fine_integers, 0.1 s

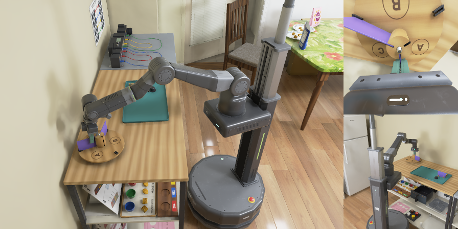R 838 -72 84, 15 2 -99, -6 100 1, 2. Base. Camera 835 1045 1089, -29 -72 -63, -93 37 0
83791,-7210,8351,-910,29844,176,209,0,0,0

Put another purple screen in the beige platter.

83782,-7233,8273,-936,29824,187,2121,2,-4,-5
